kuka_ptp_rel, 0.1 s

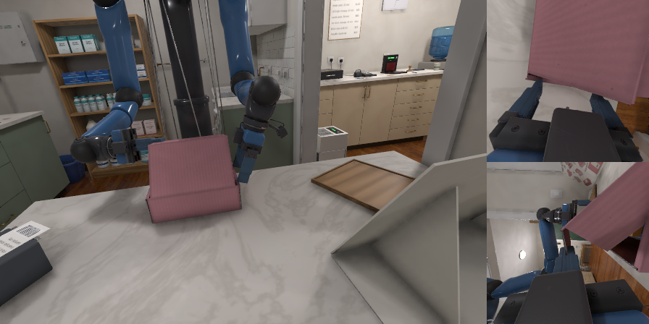R joints 13 -1 80 92 -92 -23, 452 -76 167, 20 98 5, 22 0 -97, 2. L joints 1 14 85 21 -99 -87, 525 140 81, 0 -36 -93, -100 0 -1, 88. Torso joints 831. Base. Camera 1132 72 378, -91 12 -41, 16 98 -8

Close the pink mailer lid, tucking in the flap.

R: PTP_REL {A1 -0.01, A2 -0.09, A3 0.16, A4 0.00, A5 0.13, A6 0.09}
R: GRIP(0.0)
L: GRIP(88.1)
